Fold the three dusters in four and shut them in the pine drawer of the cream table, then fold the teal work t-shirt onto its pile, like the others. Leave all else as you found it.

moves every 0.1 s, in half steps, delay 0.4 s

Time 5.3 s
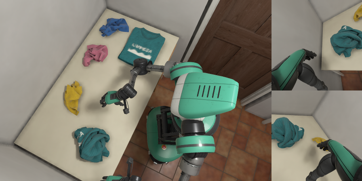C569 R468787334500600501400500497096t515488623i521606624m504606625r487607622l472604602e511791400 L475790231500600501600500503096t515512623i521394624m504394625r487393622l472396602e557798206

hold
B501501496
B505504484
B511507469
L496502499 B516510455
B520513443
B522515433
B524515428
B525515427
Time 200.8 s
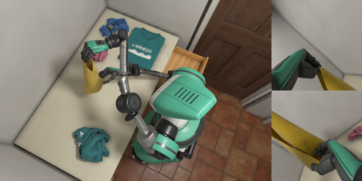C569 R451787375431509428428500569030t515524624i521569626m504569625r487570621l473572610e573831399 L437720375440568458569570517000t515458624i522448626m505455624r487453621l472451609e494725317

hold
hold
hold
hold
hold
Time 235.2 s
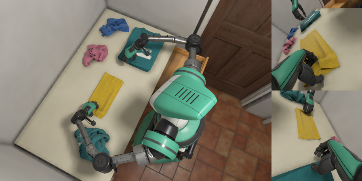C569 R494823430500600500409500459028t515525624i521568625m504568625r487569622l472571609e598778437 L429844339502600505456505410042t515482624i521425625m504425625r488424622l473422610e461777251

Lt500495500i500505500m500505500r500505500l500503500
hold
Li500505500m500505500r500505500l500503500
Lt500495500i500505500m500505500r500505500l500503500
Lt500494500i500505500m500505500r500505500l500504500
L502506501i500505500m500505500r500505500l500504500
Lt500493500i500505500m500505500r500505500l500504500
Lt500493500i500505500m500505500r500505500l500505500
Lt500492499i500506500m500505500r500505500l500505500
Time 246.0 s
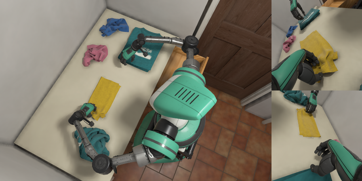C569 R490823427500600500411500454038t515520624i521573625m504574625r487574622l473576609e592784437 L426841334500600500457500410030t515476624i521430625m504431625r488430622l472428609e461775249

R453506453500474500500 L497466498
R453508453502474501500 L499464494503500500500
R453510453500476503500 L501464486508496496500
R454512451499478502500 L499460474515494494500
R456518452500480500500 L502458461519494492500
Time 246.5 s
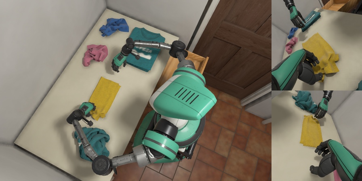C569 R475825414500600500426500432045t515517624i521577625m504577625r487578622l473580609e573793434 L426832334500600500456500410030t515476624i521430625m504431625r488430622l472428609e461772248

R456520452500480500500 L503456450517494490500
R459524452502478501500 L504454441517494490500
R460526453500480503500 L507452438516494492500
R469522462499484502500e461498476 L506460445515494494500
R479514472500488500500 L504472458512496494500
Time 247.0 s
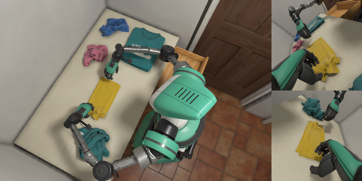C569 R463828401500600500443500418046t515517624i521577625m504577625r487578622l473580609e555797428 L426822329503600509459510409030t515476624i521430625m504431625r488430622l472428609e464770240

R488508486 L504484478
L502494494
hold
hold
R501508498
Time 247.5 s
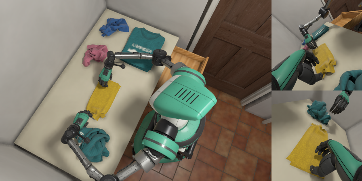C569 R454834391500600500456500410046t515517624i521577625m504577625r487578622l473580609e543797421 L427812316508597523465524410030t515476624i521430625m504431625r488430622l472428609e471769226

R501518498499500502500
R503530500
R502536501499500502500
R502534501499500502500
R500524500
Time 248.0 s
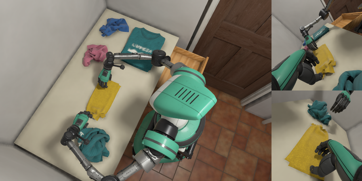C569 R453835390500600500457500409046t515517624i521577625m504577625r487578622l473580609e542798420 L428811314509597524465526410030t515476624i521430625m504431625r488430622l472428609e472769225

R500512500499500502500
hold
hold
hold
R500504500
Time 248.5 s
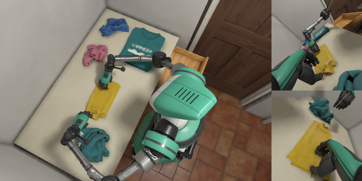C569 R453843390499600499458499409046t515517624i521577625m504577625r487578622l473580609e543801419 L428811314509597524465526410030t515476624i521430625m504431625r488430622l472428609e472769225

R500506500
R501508498
R501510498
hold
R502508501
Rt501501500
hold
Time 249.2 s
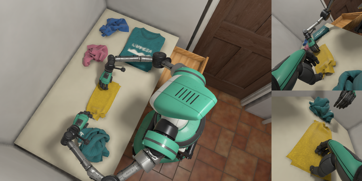C569 R453844390498600499458498409046t515516624i521577625m504577625r487578622l473580609e544801419 L428811314509597524465526410030t515476624i521430625m504431625r488430622l472428609e472769225

hold
Rt501505500i500496500m500495500r500495500l500495500
hold
Ri500496500m500495500r500495500l500495500
R500510500i500496500m500496500r500495500l500495500
Rt500505500m500496500r500495500l500495500
R501508498i500497500m500496500r500495500l500495500
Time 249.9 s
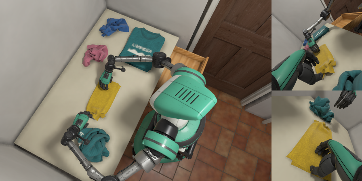C569 R453844390499600499458499409045t515516624i521576625m504576625r487577622l473578609e544801419 L428811314509597524465526410030t515476624i521430625m504431625r488430622l472428609e472769225

Ri500497500m500496500r500495500l500495500
Rt501505500i500497500m500496500r500495500l500495500
Rt501506500i500497500m500496500r500495500l500495500
Ri500497500m500496500r500495500l500495500
Rt501507500i500497500m500496500r500495500l500495500
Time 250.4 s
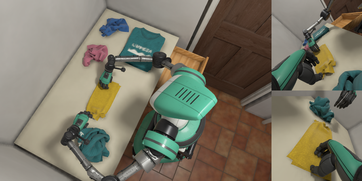C569 R453844390499600499458499409035t514518624i521569625m504568625r487567622l473569609e544801419 L428811314509597524465526410030t515476624i521430625m504431625r488430622l472428609e472769225

Ri500497500m500495500r500495500l500495500
Rt500507500i500497500m500495500r500495500l500495500
Rt500508499i500497500m500495500r500495500l500495500
Rt500508499i500496500m500495500r500494500l500495500
Rt501508500m500495500r500494500l500495500
